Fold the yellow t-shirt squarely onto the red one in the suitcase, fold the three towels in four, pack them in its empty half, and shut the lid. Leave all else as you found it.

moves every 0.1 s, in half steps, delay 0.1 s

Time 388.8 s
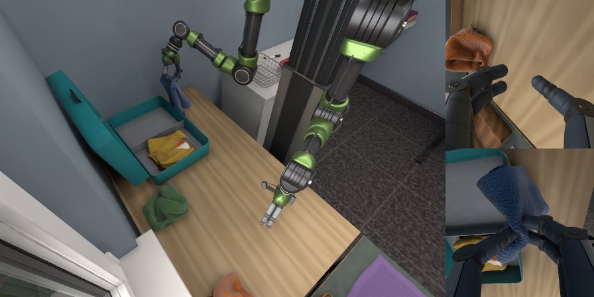C550 R439674509496600497576505564002t500492642i512510644m488511645e531650497 L547703336462580454541559569030t500524645i512477647m488477646e608648422

R445526453
R443526451
R445528451
R445532451500500500500
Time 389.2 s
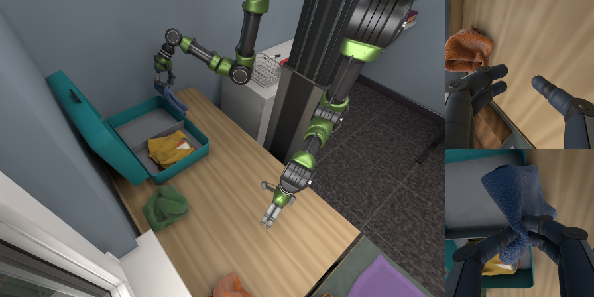C550 R430678502495600497576506565002t500492642i512510644m488511645e526650497 L547703336462580454541559569030t500524645i512477647m488477646e608648422

R445532453
R449532454
R450530457500500500500
R457528461
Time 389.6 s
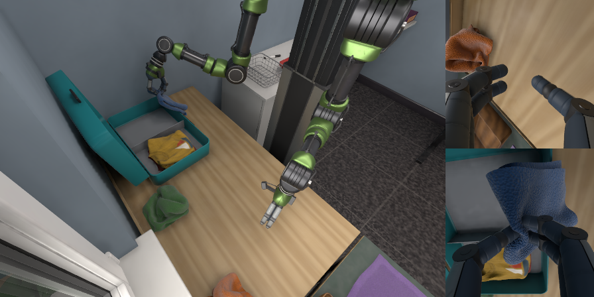C550 R421684494496600497576505565002t500492642i512510644m488511645e520649498 L547703336462580454541559569030t500524645i512477647m488477646e608648422

R464524467
R477516477
hold
hold
